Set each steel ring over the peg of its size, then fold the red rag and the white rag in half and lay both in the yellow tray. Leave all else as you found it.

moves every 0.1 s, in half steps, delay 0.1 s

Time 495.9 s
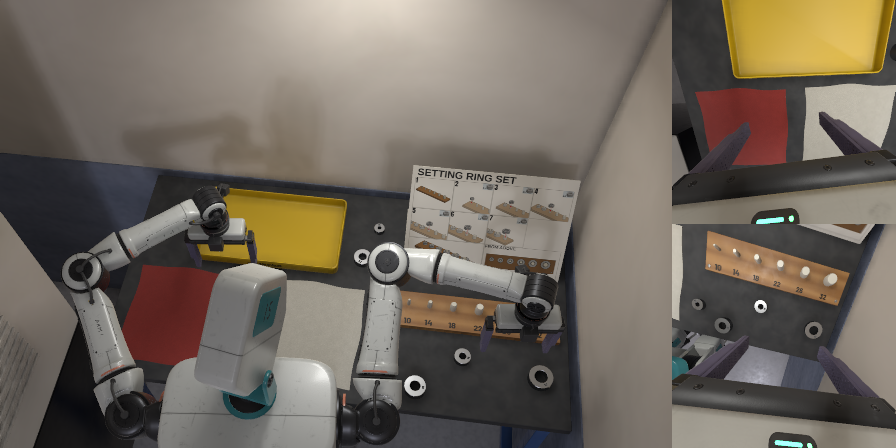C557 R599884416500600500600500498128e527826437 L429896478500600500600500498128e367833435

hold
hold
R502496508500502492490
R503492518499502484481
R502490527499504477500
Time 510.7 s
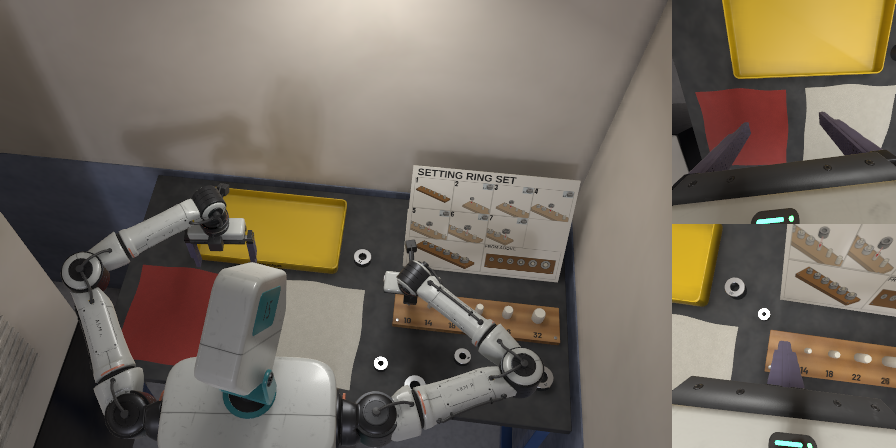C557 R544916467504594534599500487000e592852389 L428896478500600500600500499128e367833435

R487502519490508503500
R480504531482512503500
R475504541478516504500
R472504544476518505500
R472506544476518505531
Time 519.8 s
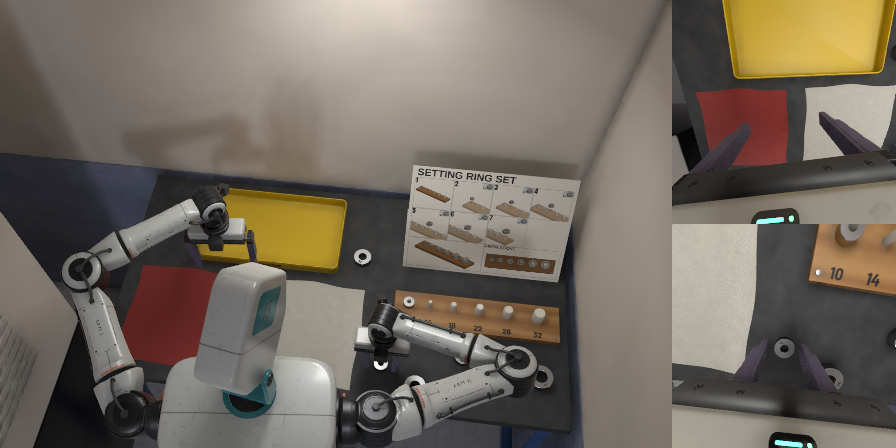C557 R525935425500600500599500487056e591857391 L428896478500600500600500498128e367833435

R500500500500500500460
R500500500500500500460
R500500500500500500490
R500500500500500500490
R500496500500500500490
R500478500
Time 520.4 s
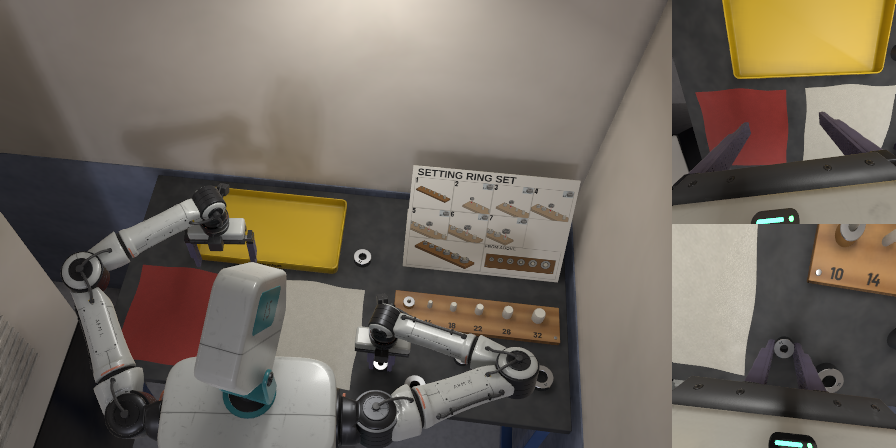C557 R525935425499600500599501487035e592857390 L428896478500600500600500498128e367833435

R501456502
R507436510
R520424523
R539442545
R554470563
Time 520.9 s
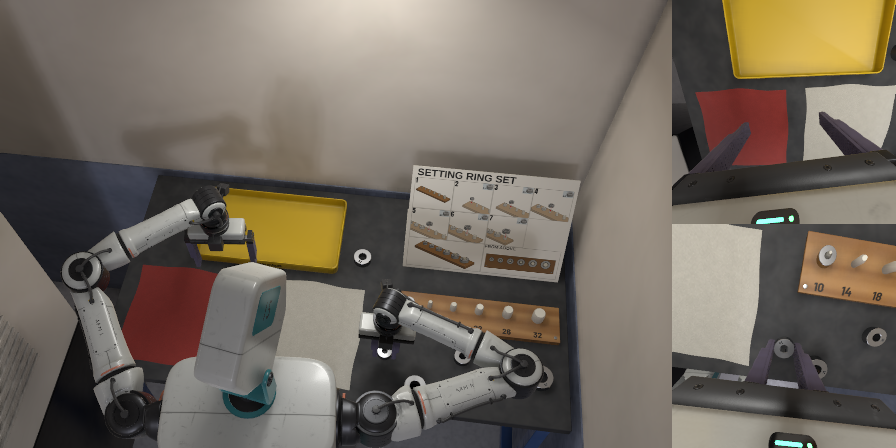C557 R528920429499600500599501488035e592853388 L428896478500600500600500498128e367833435

R562488575e500490500 Le500500500
R565496578
R565500577
R567502576
R564500575
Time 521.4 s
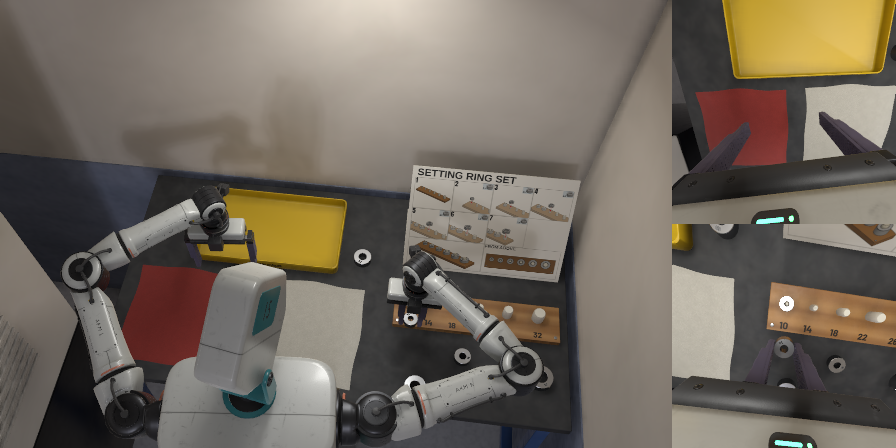C557 R546917449499600499599501487035e592851389 L428896478500600500600500498128e367833435

R558500568
R545502551
R529502535
R514500519
hold
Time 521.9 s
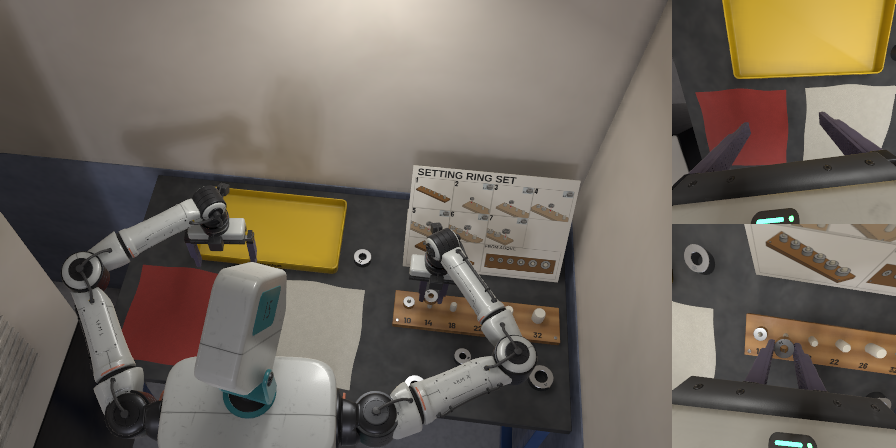C557 R558917463499600500599501487035e590852395 L428896478500600500600500498128e367833435

hold
hold
hold
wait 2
R502514501
R502528501
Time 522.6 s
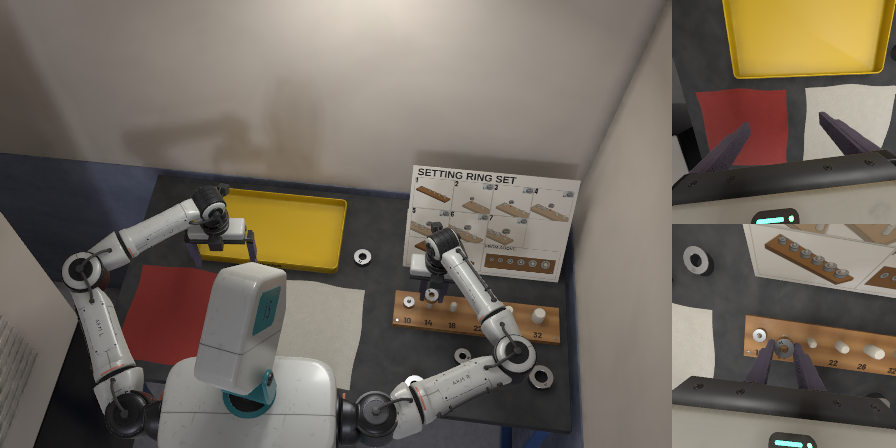C557 R558918464499600500599501487035e590852395 L428896478500600500600500498128e367833435

R500530500
R499526498
R499526498
R500528500
R500528500
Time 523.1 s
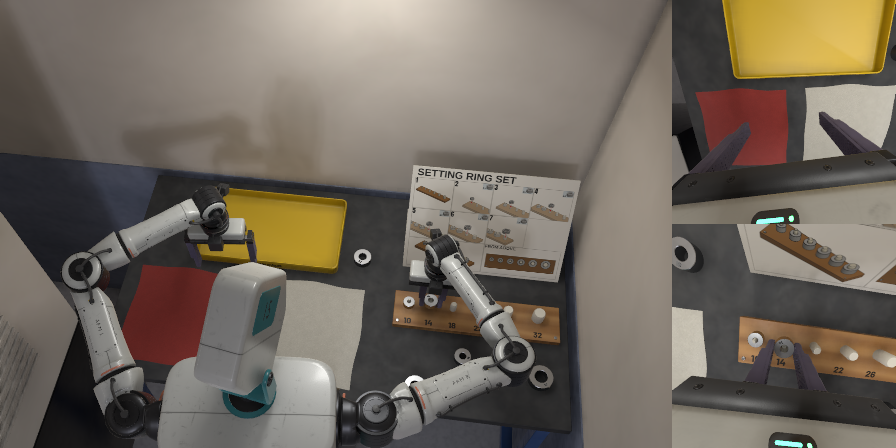C557 R559926464500600500599500487035e590854395 L428896478500600500600500498128e367833435

R500526500
R500514500
hold
hold
R500500500500500500510
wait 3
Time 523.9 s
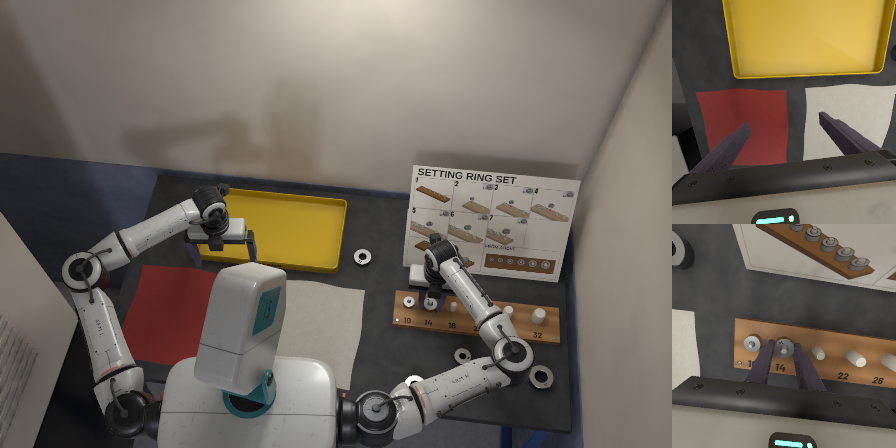C557 R559930464499600500599501487035e590855396 L428896478500600500600500498128e367833435

hold
hold
R500490500
R500472500e501486502
R503452491
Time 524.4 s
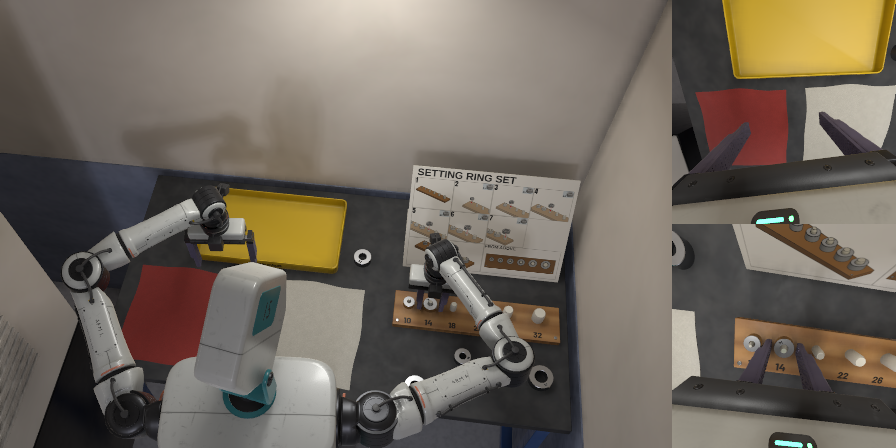C557 R559930464499600500599501487045e590855396 L428896478500600500600500498128e367833435

R511438476
R524448455
R536474433
R543496420
R545504415
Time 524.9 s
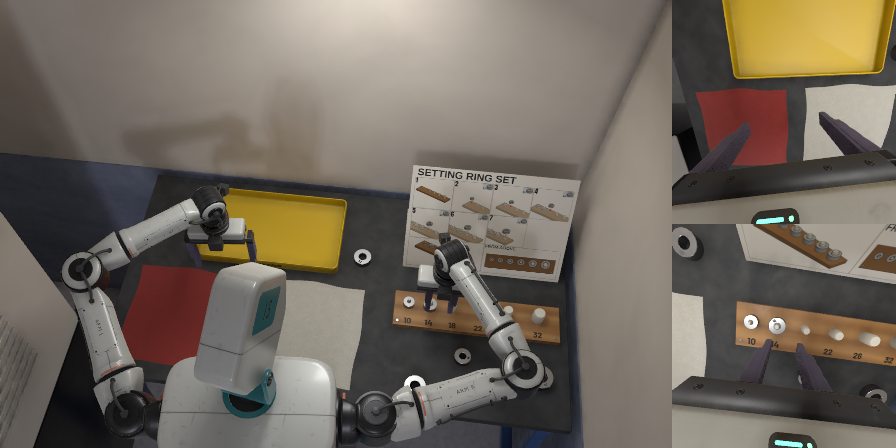C557 R564917454500600501599501487045e594852385 L428896478500600500600500498128e367833435

R544506418498498499511
R540510423
R533512436498500501517
R524512453
R515508473
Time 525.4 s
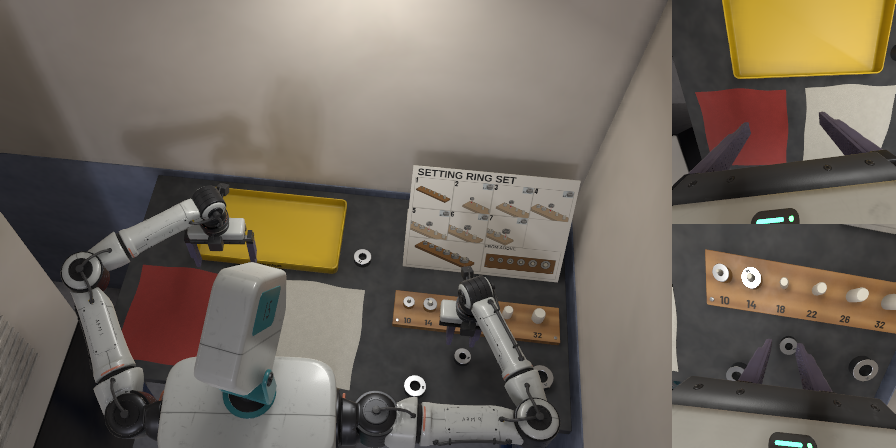C557 R575919434500600500599500488045e596852360 L428896478500600500600500498128e367833435

hold
hold
hold
hold
hold
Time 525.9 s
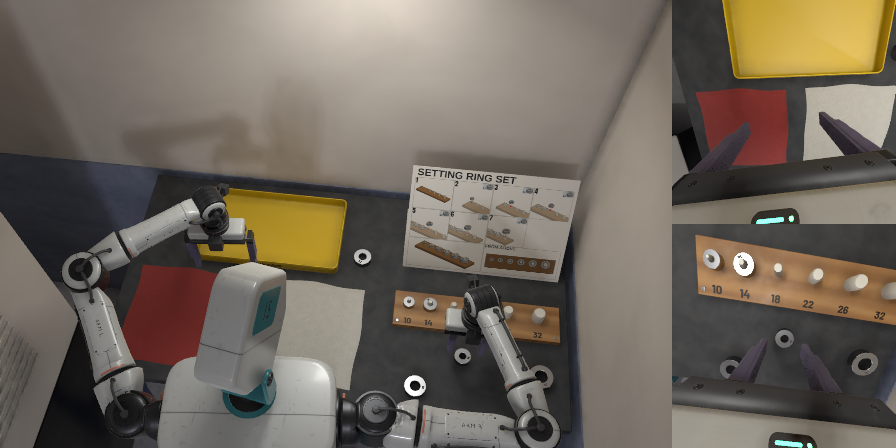C557 R577920429500600500599500488062e596852357 L428896478500600500600500498128e367833435

R500516500
R500536500
R501548502
R502554501
R500546500
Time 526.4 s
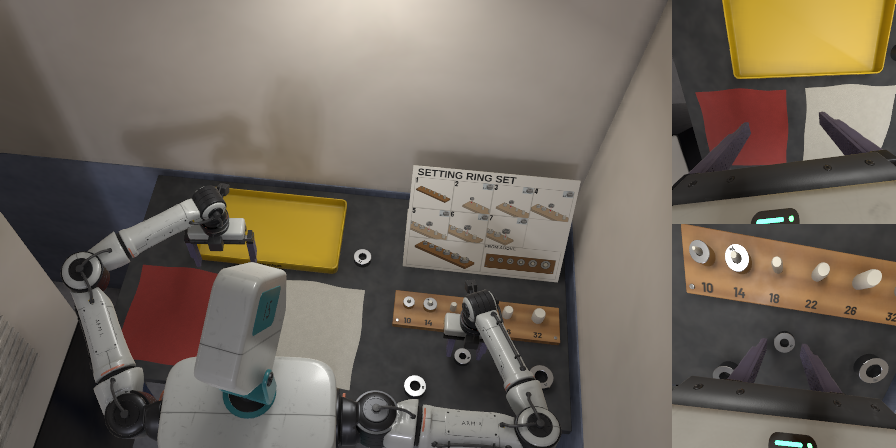C557 R577929430500600500599500488062e596852357 L428896478500600500600500498128e367833435

R500532500
R500516500
R500506500
hold
R500500500502500499460
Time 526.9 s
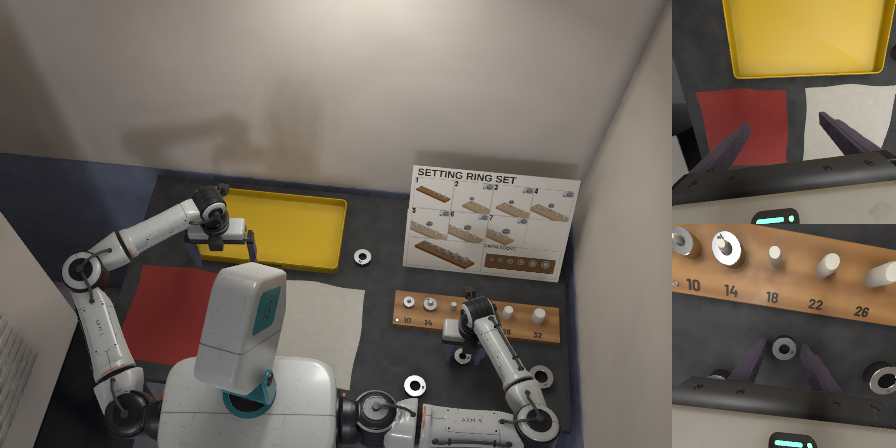C557 R577935430500600500599500488062e596852359 L428896478500600500600500498128e367833435

R500498500502500499460
R500498500500500500460
R500500500
R500500500500500500460
R500500500500500500460
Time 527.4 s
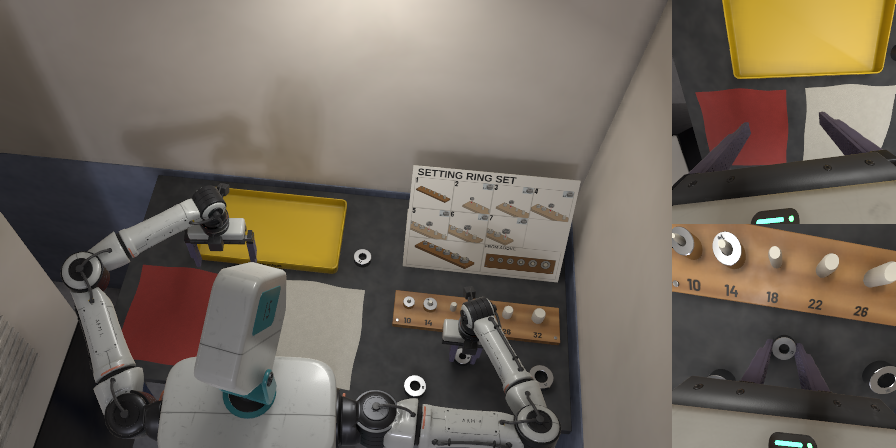C557 R577935430500600500599500488041e596852358 L428896478500600500600500498128e367833435

R500498500
R500484500
R501464502
R498442507e502504499
R497428518e502504512
R496438543
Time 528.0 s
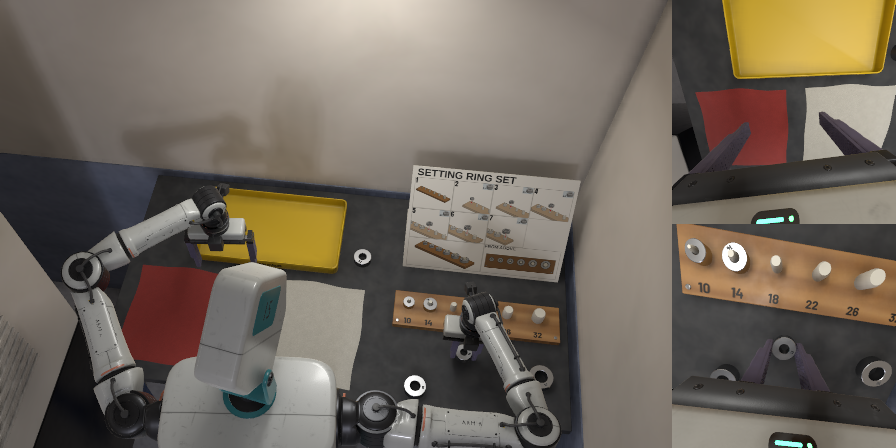C557 R577927430500600500599500488041e596852357 L428896478500600500600500498128e367833435

R493458567
R489480583
R491494588
R492500584e487492581 Le500498500
R491498576
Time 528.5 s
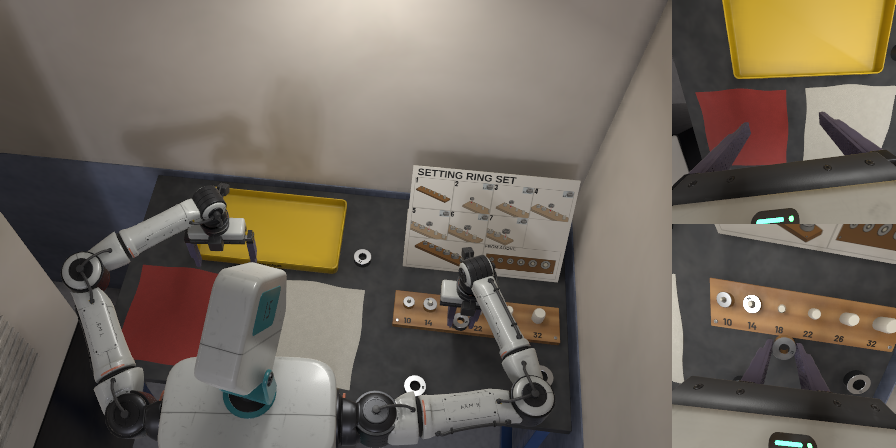C557 R575917449499600499599500488041e595853376 L428896478500600500600500498128e367833435

R495498558
R496500537
R499500519
hold
hold
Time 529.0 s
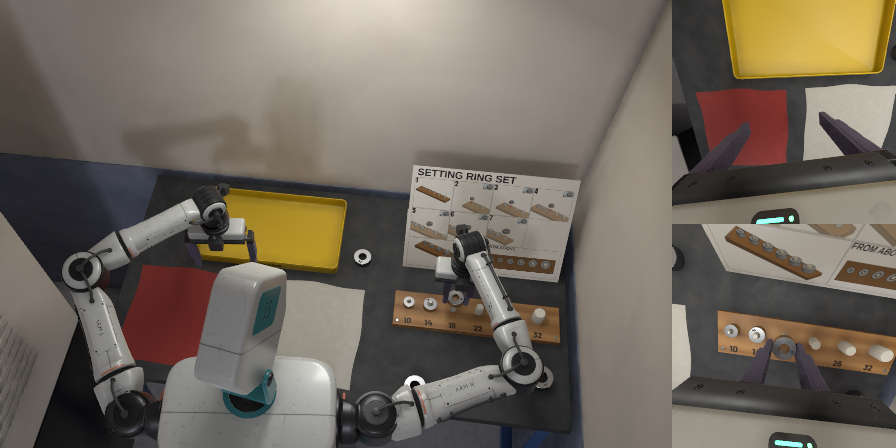C557 R574917462500600500599500488041e592851389 L428896478500600500600500498128e367833435

R500498500
hold
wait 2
R500514500
R500528500
R500530500
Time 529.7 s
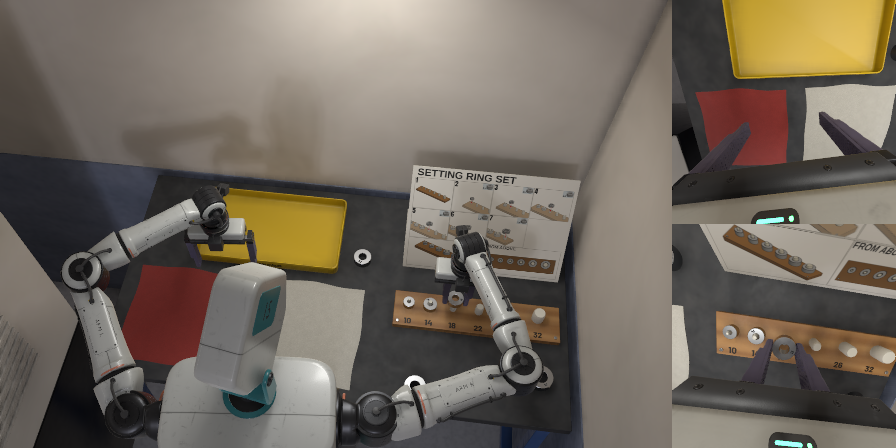C557 R574919462500600500599500488041e592852389 L428896478500600500600500498128e367833435

R500526500
R500526500
R500528500
R500528500
R499524498
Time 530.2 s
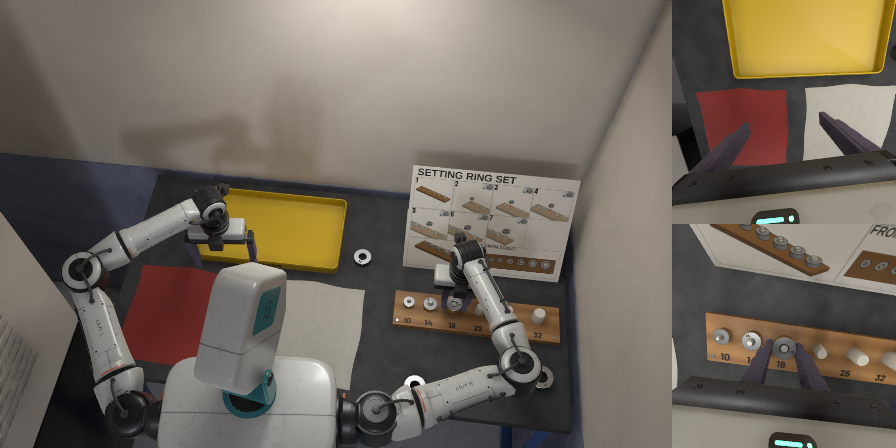C557 R574927462500600500599500488041e592854390 L428896478500600500600500498128e367833435

R500514500
hold
R500500500
hold
R500500500500500500510
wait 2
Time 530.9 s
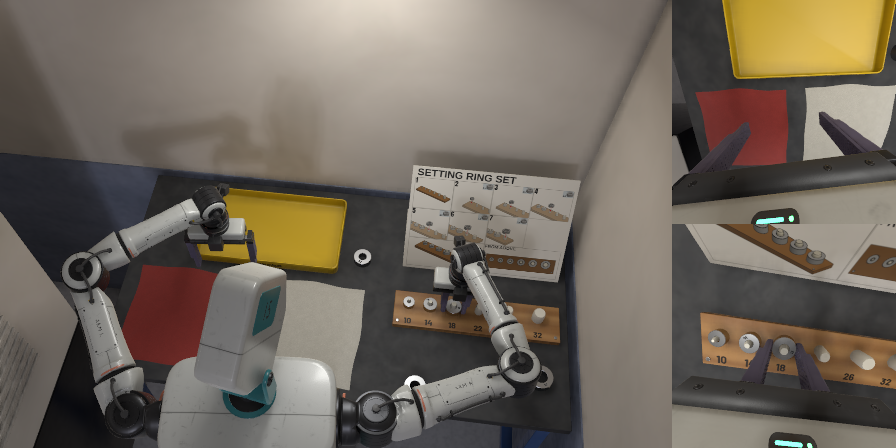C557 R574930462500600500599500488041e592854390 L428896478500600500600500498128e367833435

hold
R500498500
R500478500
R497456503500502500500
R477442515500506500500
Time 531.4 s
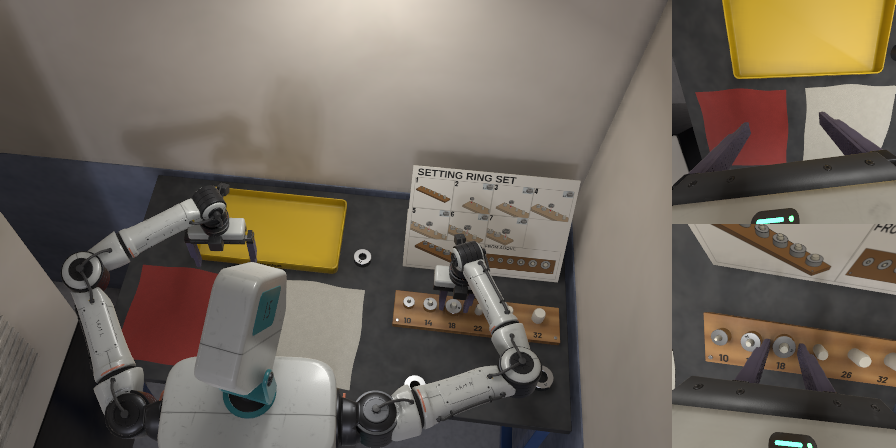C557 R574927462500600500599500488051e592854389 L428896478500600500600500498128e367833435

R455442530500512500500
R432466545498518499500e472486561
R417490556498520501500e464488574
R412500560500522500500
R414500561500522500500
